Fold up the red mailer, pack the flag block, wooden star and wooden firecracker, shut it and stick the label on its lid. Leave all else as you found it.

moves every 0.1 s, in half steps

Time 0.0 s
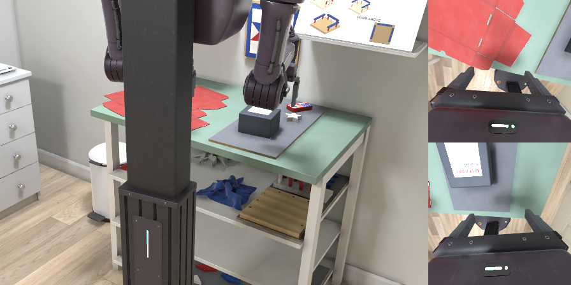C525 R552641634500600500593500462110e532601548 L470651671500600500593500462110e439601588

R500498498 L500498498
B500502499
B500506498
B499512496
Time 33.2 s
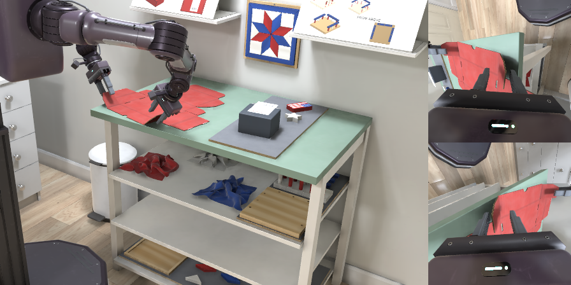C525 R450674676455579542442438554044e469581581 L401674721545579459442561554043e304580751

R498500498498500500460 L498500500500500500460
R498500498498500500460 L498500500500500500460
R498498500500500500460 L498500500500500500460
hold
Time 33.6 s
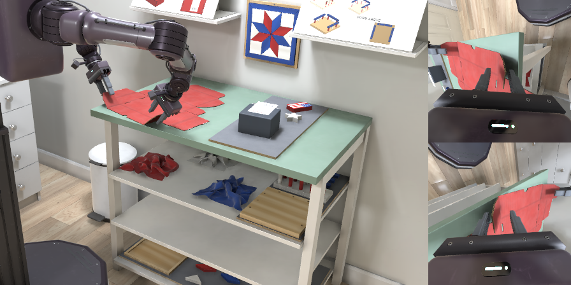C525 R450675676455579542442439554044e470581581 L401674721545579458442561554031e304580751

L498498498500500500469
R498500498500500500469
hold
hold
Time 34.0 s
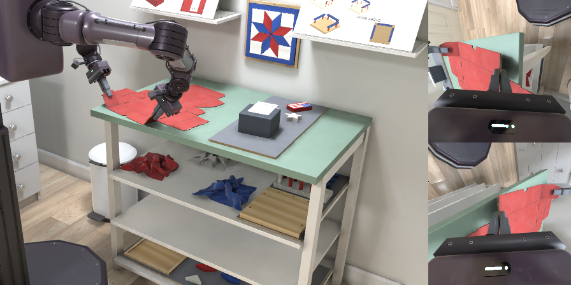C525 R450675676455579542442439554003e470581581 L401674721545579458442561554002e304580751

hold
hold
R500498500500504502500 L500500502498498502500
R509494507494518515500 L505496511483482506500
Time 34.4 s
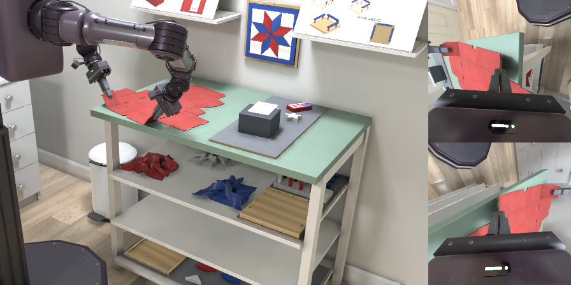C525 R450675676455579542443438554002e470581581 L401674721545579458442562553002e304580751

R518490514488536531500 L512492522469464510500
R522494515484548536500 L513494528462454514500
R521500513479550538500 L507498527460452517500
R517504506477550538500 L501502524461454520500
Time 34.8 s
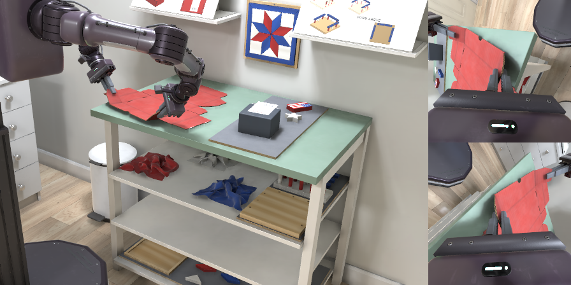C525 R454674680446570547478435572008e469585583 L404673726550570449426565517007e303583751

R516506502475550537500e498514498 L499508522461454522500
R514510498472548535500e498514498 L496510520463454526500
R513510495468548532500 L494512515464454530500
R505512495464546532500 L493512507466456534500e504508500
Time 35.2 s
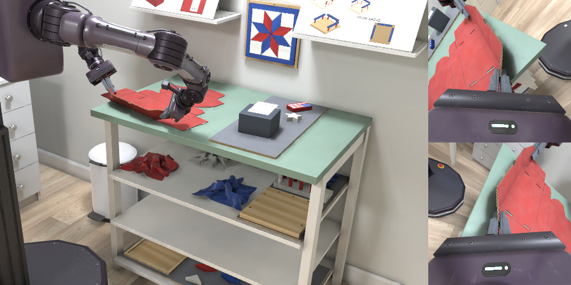C525 R457675680443563552521450584003e469589582 L404675730555563445417550475002e302587750

R500508496462544530500 L495508505468458534500
R498506496462544530500 L496506503469460537500
R497506496462544530500 L494506499469460537500
R495504495462542530500 L494504497468460534500
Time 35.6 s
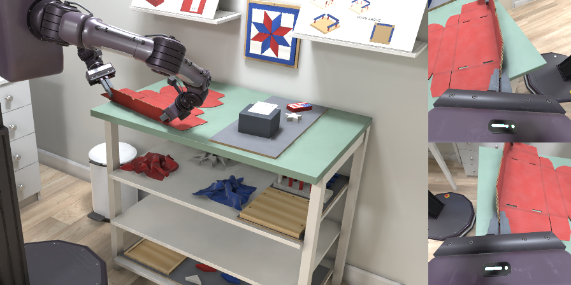C525 R457677679444563554557482580003e468592580 L402676732555563446421518441002e301589750

R491502495462540530500 L495502495468460534500
R488500497464540530500 L497500496469462537500
R488498497464540530500 L497498494470462535500
R488496499464538532500 L499496492468462534500
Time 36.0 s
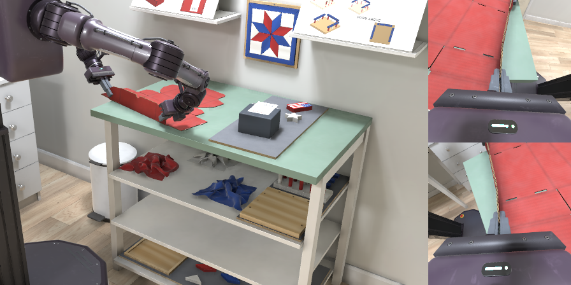C525 R456677678446564554579518558003e467594578 L401676731555564446443482420002e299591749

R490492501466538534500 L501492492466464532500
R491490505470540535500 L505490495464462530500
R491490507470542535500 L506490497464462530500e506502501
R495490509469542537500e500506504 L510488499464462530500
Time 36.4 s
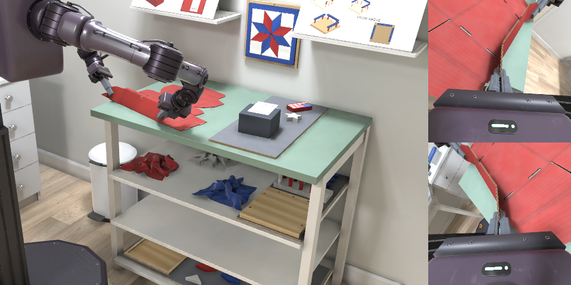C525 R454675679447566553584549524003e466595577 L402675731553566446476451416002e300591749

R498490514471542537500 L512490503464460530500
R502492516471544537500 L515494508464460530500
R504496517472542533500 L515496510466462528500
R503498510483528522500 L509498505480474516500
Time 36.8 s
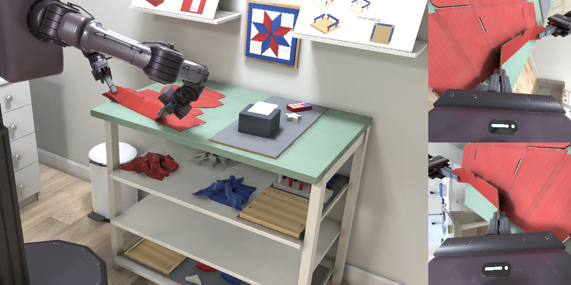C525 R455674682446565553571569487003e467597580 L405674732552565444512430429002e303593749

R502498504
L500500500496494500500
hold
L500500498
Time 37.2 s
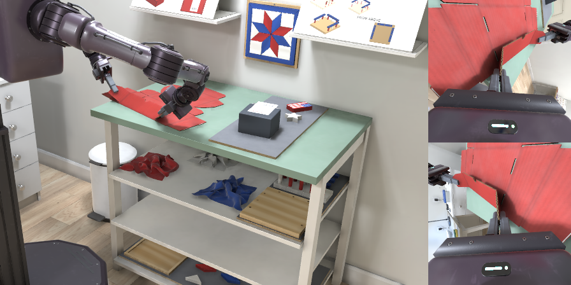C525 R455674683446565554568571483003e466597580 L406673733552564444516428432003e303593749

R498500500502502500500 L498500498500498498500
R493500491514488488500 L491500493514512488500
R488500484523472473500 L483502488529528477500
R485504478522462464500 L477504487537540476500
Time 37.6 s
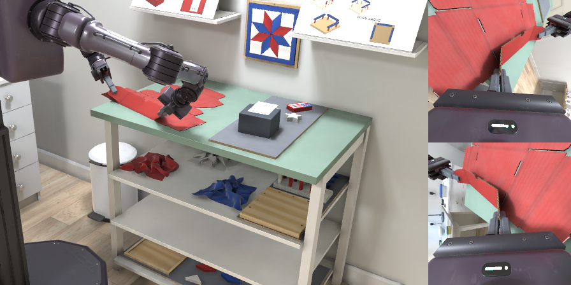C525 R454674682448565555576565496003e466597577 L404674732554565446502435424002e300593749

R488506478519456458500 L479506489541544479500
R494508483515454456500 L485508494544544485500
R497510488511454455500 L488510499546546487500e521478509
R501510492509454457500 L492510501544546489500
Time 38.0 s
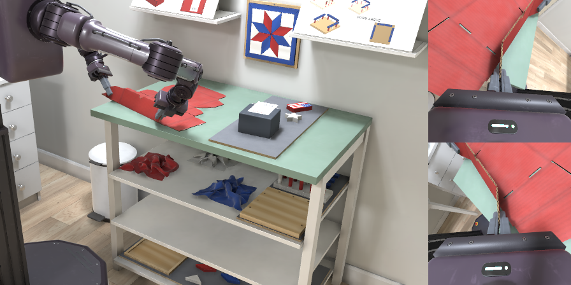C525 R453676678453573549588536530003e467593576 L400676731548573452467464413003e300589750

R503510494507452459500 L496508503543546491500
R504506498507450459500 L499506506541548493500
R508504503505450458500e513480542 L505504507541550493500
R509502509505450462500 L509502509539550493500
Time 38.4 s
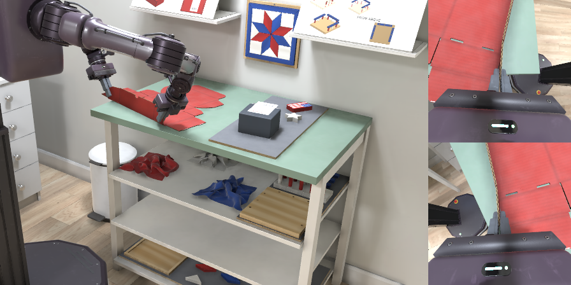C525 R455678677461583539578507562003e469590581 L400678733539583461436493423002e305586751

R509500513506448464500 L513498508535554494500
R508500519499440472500 L519498508528560501500e581476510
R511498525491434477500 L525496509523566509500e610472507
R510498531488432478500 L531496510523568511500e623468501
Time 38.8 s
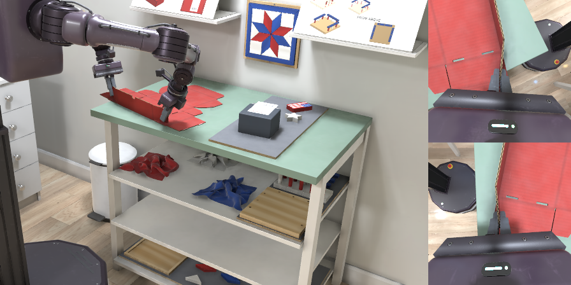C525 R458678680465591523542493591003e471586596 L403677736522591465408507460002e320581753

R506498531489432476500 L533498508525568511500
R502496532491434473500 L532496502527568507500
R498496532495434471500 L531496498528566503500
R494496532497434471500 L529498493528566501500
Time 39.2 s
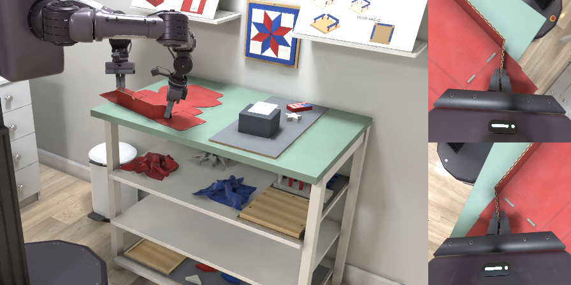C525 R460678687475597503489494599003e468580617 L410677737502597475401506514002e342575749

R490498531499434472500 L529500491528566499500
R488500531503434472500 L527502489527566497500
R487502529505440474500e478474552 L526504485525568495500e554474470
R492504519502464482500e486482535 L524506481519570494500
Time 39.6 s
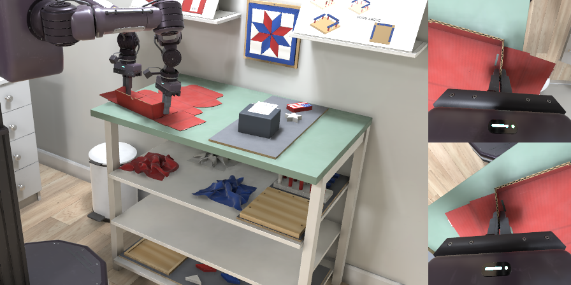C525 R458677693492600497441498580003e464574628 L417676735497600493422502562002e354569743

R497504510 L521508478513572495500
L517510476508574499500e530504481
L512510471504576498500e524508485
R500504504501502494500 L506508470502576498500
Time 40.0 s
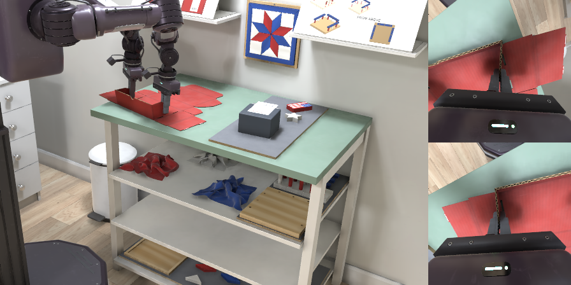C525 R457677694494600497436498577003e463573630 L422676729494600503465495594003e363567737

L500508468500576498500e513498490
L496506467498576500500e507502495
L492504467496576500500
L488504468496576502500
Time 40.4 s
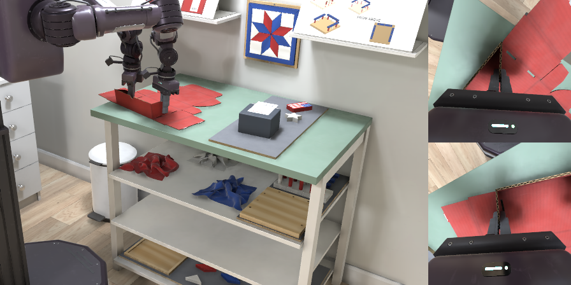C525 R457677695494600497437499578003e463574630 L422677722496599509521492598003e367565734

L483502472498572502500
L486500482496546502500
R505502495 L492498497494510501500
L499496512494474499500
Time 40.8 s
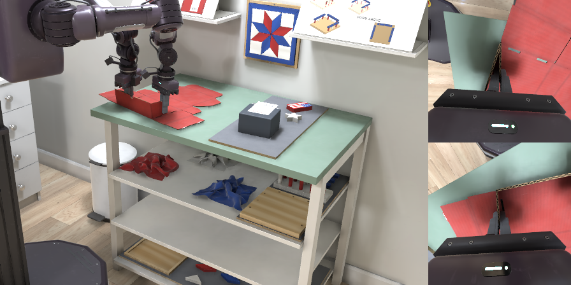C525 R456677695494600497437499578003e463574631 L421678718497599511550492586002e368562732

L503496525493446495500
L502496532493432495500
L498496534492430497500
L494496534492430497500
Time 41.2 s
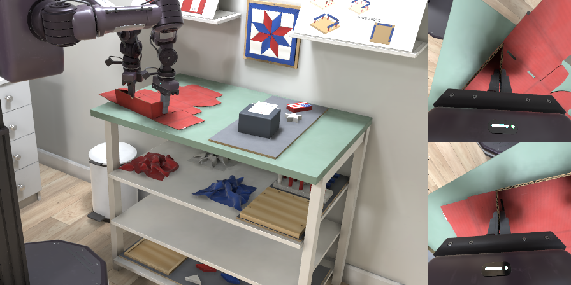C525 R457677695495600497437499578003e463574630 L422677724496600507505493600002e365567736

L490498533494428497500
L486498533494428497500
L482498530494428497500
L479498528494430497500e472516519
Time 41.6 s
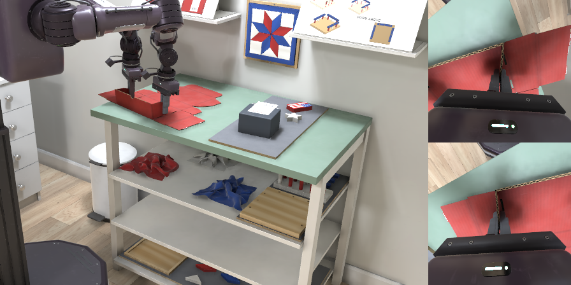C525 R457678694495600497437499577003e463574630 L420677731498600502453497588002e358571741

R500498500500494496500 L479500524494434499500e474514517
R491500509503470494500 L484500512494460501500
R480498518503442490500
R474498519503428490500
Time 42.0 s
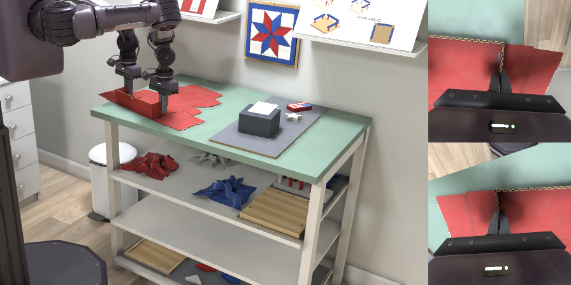C525 R455678696498600496421501561003e461572634 L418677734499600499428500569002e353572744

R474498517503432494500 L498500498498500502500
R483498510502458496500
hold
hold
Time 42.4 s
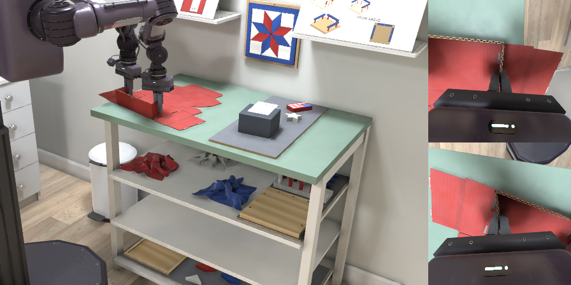C525 R451678699503600494405505532003e458570639 L418677734499600499427500569002e353573744

hold
R484498502502468500500
R469498504500436498500
R464498502500426498500
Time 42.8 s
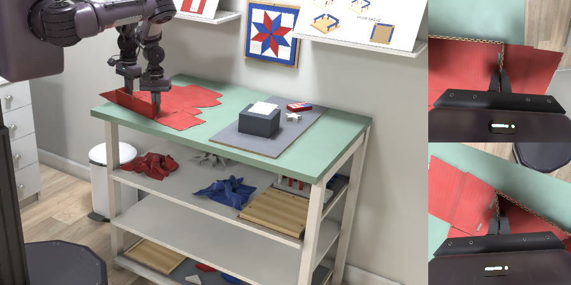C525 R448678699506600494401506508003e456569641 L418677734499600498428500569002e353573744

R464496498502428500500e486476512
R467496492502426500500e489472507
R471496488500432502500
R481496490500458504500
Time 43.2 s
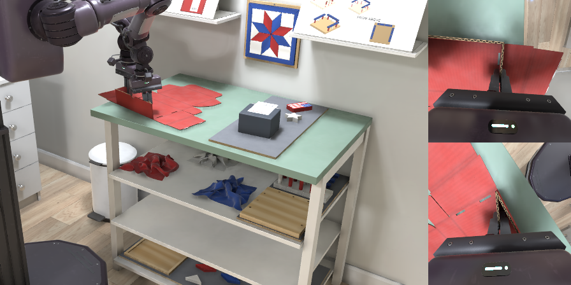C525 R441678698511599496411508455003e452563645 L418677734498600497427501569002e353573744

R495496495502490504500
R506498503505524507500
R521496507507554507500
R530494506507568507500
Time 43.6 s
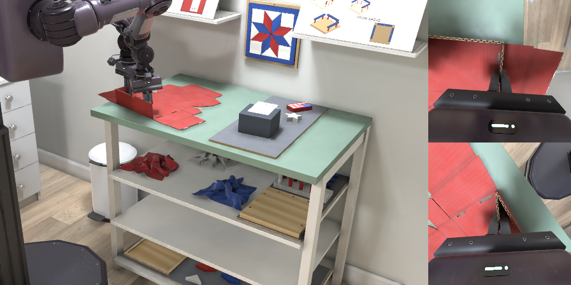C525 R443678699509599496405508470003e453565644 L418677734498600497427500569002e354573744

R532494502507572507500
R531496498507572507500
R531496494505570507500
R529496489505570505500
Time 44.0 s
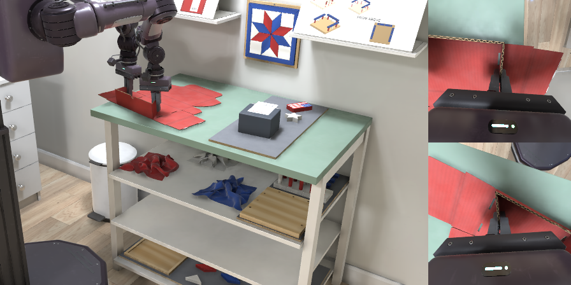C525 R450678699504600496403505525003e458569639 L418677734498600497427501569002e353573744

R528496485505570505500
R524498481503570504500e520518470
R522498481501564506500e515512476
R512498485500538504500
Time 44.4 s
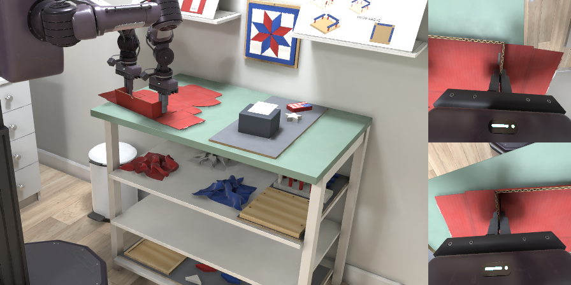C525 R457677696499600498429500570002e463573631 L418677734498600497428501569002e353573744

hold
hold
hold
R498500498498500502538 L498498500502500500538
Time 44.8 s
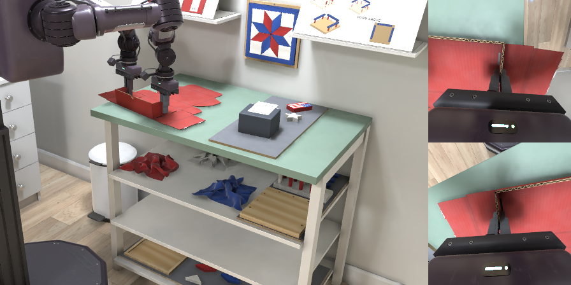C525 R457677695499600499433500574002e463573630 L418677734498600497428501569002e353573744

hold
hold
hold
R498500498500500500500 L498500500502500498500
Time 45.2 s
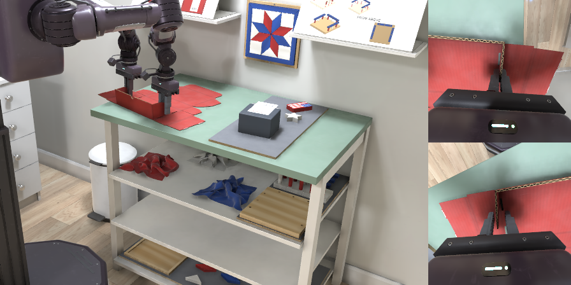C525 R457678695498600498433500574031e463573630 L418677734497600497428500569010e354573744

hold
R498498498 L498498498
hold
R498474500500502500500 L498474498500498500500
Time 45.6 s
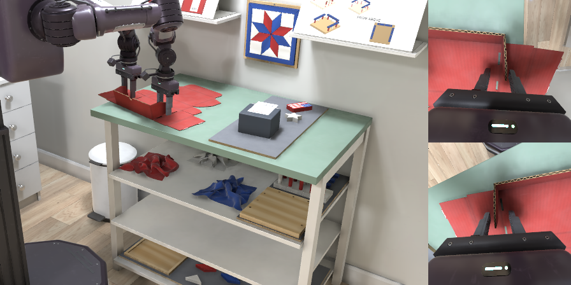C525 R457678695498600498433500574040e463573630 L418677734498600498428500569040e354573744

R500432500500504500500 L498432500500496500500
R507408495500522502500 L495410505498478500500
R513414490499550506500 L490414515494450499500
R520436486499570508500e507472473 L487434521492430501500e473472507
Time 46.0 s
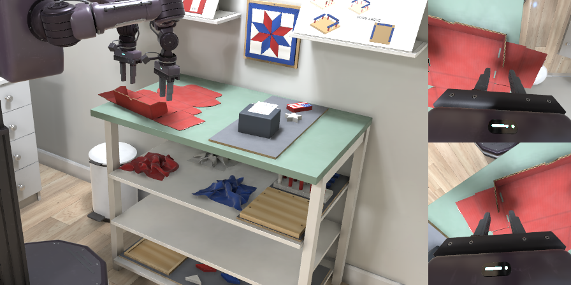C525 R459661694496600499448499586040e465566625 L417661736499600496416502554040e348566746

R524458487499580508500e507480473 L485458524492420501500e475478507
R524474487499582508500e512500471 L487474525490418501500e471498511
R524484485499584508500e510500471 L487484525490416501500e471504511
R524488489499584508500e507500473 L487488525492416501500e475502509
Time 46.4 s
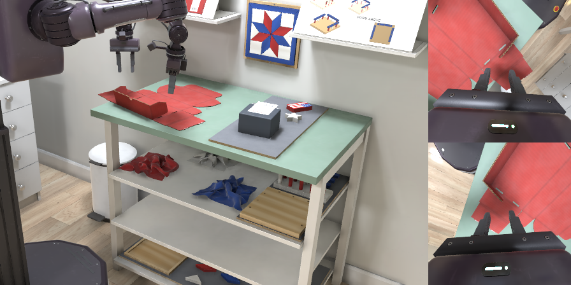C525 R464654691490599503509498600040e467563617 L414654742504599489400503493040e340563748

R525490493499584508500e509510479 L491490523494416501500e481506506
R527494497499584508500 L497494526494416501500e485514506
R528500501497582506500 L503500527494416503500e493522505
R527504507495582505500 L509504529493416505500e504522502
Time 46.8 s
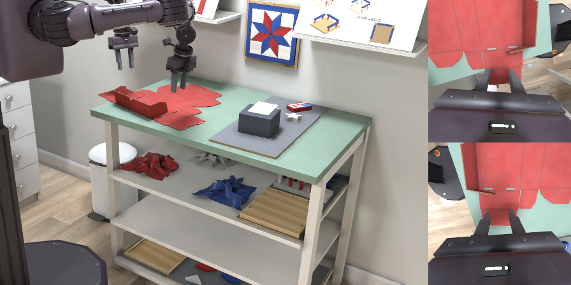C525 R471653691488599510567501574040e469566612 L414653748509599488425500434040e335566750

R529508512493584505500 L513508530493418505500e514522500
R530510518493584505500 L519512528495418507500e525522497
R529514524491584505500e489508539 L523514529495416507500e541514491
R529518526491584505500e486510551 L527518529495416509500e548508486
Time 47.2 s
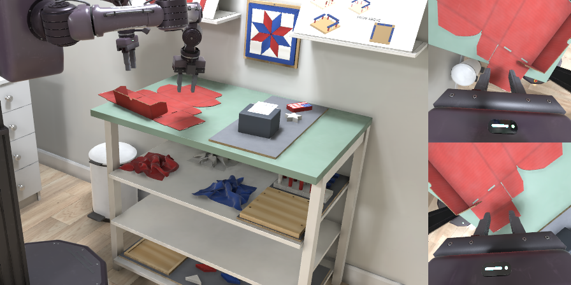C525 R478656695490599511598508518040e468570617 L418656755511599491480493402040e339570750

R531518530492582503500e485520555 L528520532495418509500e555514480
R531526530489582505500e476526564 L531524530497418510500e563528477
R531532530489584505500e471524573 L533530530497416510500e566532474
R527546527492576503500e463534572 L527546525495424509500e568530468
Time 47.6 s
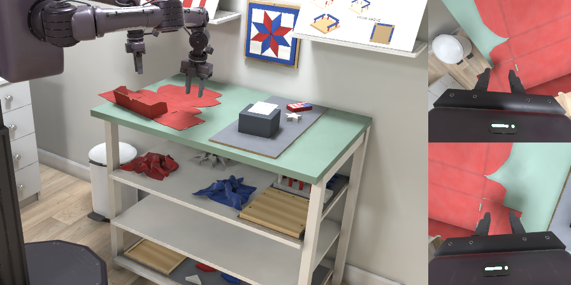C525 R485662702493599508589510455040e464574629 L426662762508599493543490410040e351574745

R521566523494562501500 L522566521497438508500e571540460
R512560514496540502500 L514560514500460504500
R504528502498516500500 L503528504500484500500
hold
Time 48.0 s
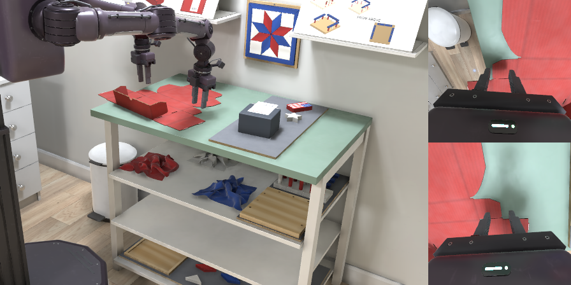C525 R489674706493600506569509429040e458582639 L430673766506600493570491429040e360581740

L495496495
hold
R498500496
hold
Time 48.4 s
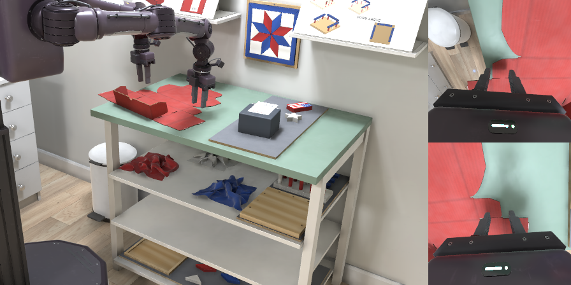C525 R489673706494600506570509429040e458582639 L430673766507600494569491428040e360581740

R496502498 L494502497500498500500
R490514503500496500500 L487516492500494500500
R483530508500494500500 L481530490500492500500
R483540508500494500500 L483540492500494500500
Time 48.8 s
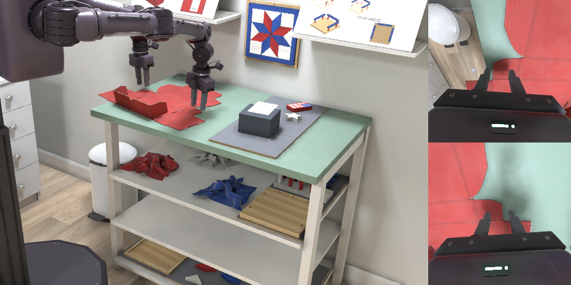C525 R488677707494600506571509431040e456584641 L428677765507600494572491431040e358583741

R489538505 L491540493
R490522503 L501524490500498500500
R488504503 L506506487
R485504506 L510502485500500500500
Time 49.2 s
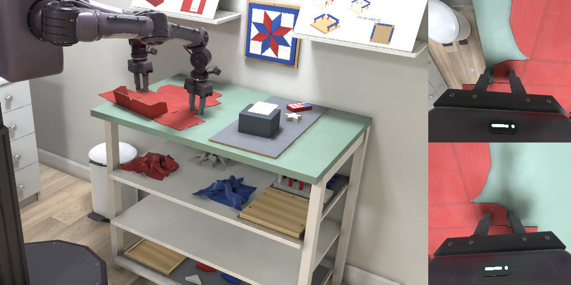C525 R486682709494600506572508431041e452588645 L427682764506600494573492433041e359586740

R481502508 L512500483
R483494506
R488482503
R486474502
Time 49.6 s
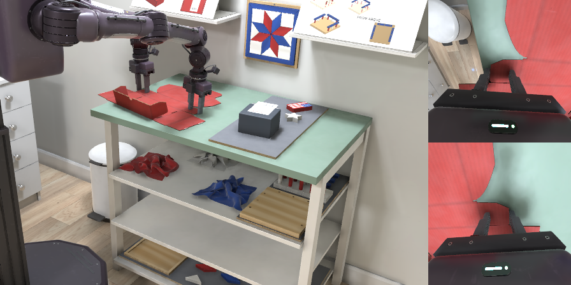C525 R485680710495600505572507431042e452587646 L428682763505600495573493433041e360586740

R483472504
R483474506
R479474510
R470466519
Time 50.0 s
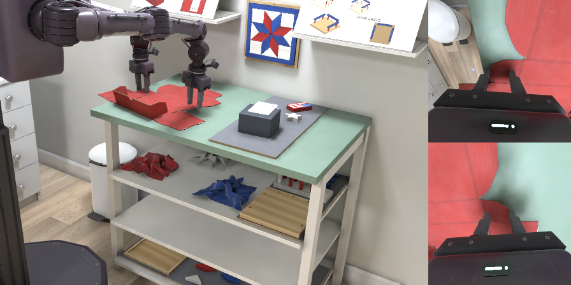C525 R484675711495600505572507431042e454584644 L428682763505600495573493433041e360586740

R458458531
R447474540507498507500
R452500534509500509500
R470524519503500504500
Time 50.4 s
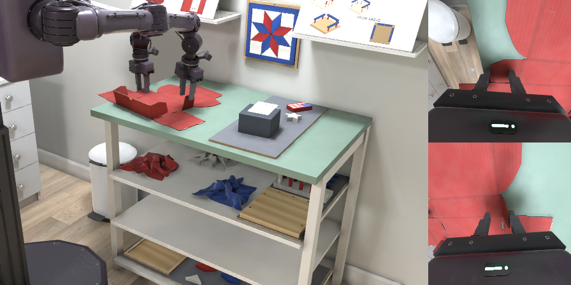C525 R475670719491599509572512432041e452582647 L428682763506600495573492433040e360586739

R485542506498500500500
R492560499496500498500
R496560500497500496500e452540534
R492530503
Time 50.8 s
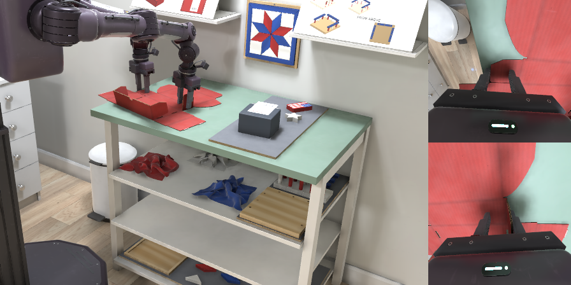C525 R474681720493600506572509432041e443589654 L429682762505600494573492433040e360586739

R487506505
R488500503 L502490496
L503480494
R488500501 L505474493
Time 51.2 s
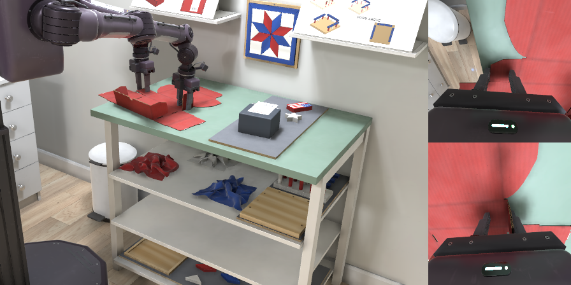C525 R474682721494600505572508431042e440590656 L429680762506600494573492432041e360585740

L505474491
L507474489
L512474485
L521464476
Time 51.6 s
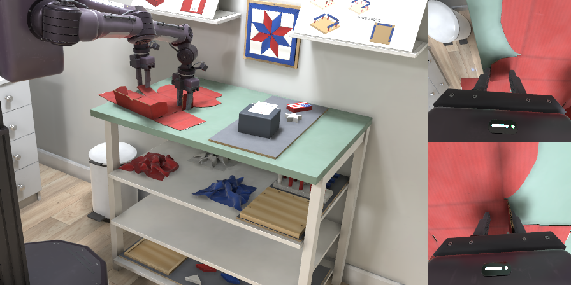C525 R474682721495600505572507431042e440590656 L430675762506600495573492433041e360582740

L535456464
L548470449489502489500
L555492442480502480500
L542510455484502482500
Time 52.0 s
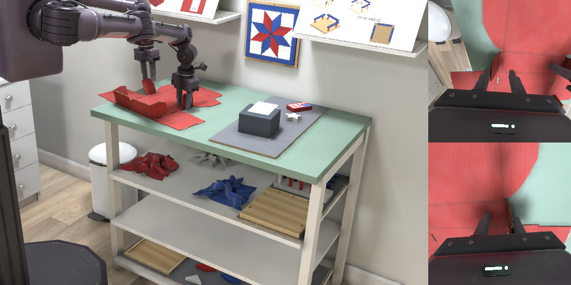C525 R473682722494600506573508432041e440590656 L438667753512599489572484433040e362581739

R498500496503500504500 L514512488491500491500
R506494485516500516500e560494455 L491506507488500486500e471508521
R517486476529500530500e590492420 L478512515479500477500
R524484471534500536500e576502418 L476516519475500473500
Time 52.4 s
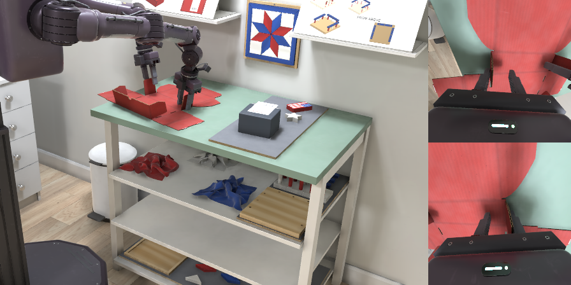C525 R474680720482597516571524433040e451588647 L438671754522595478570469435040e355584743

R524482471536500539500 L478518515474500469500
R519482472536500539500 L478522514472500468500
R517484476532500534500 L480522514473498471500
R510488483520500520500 L487514507484498482500
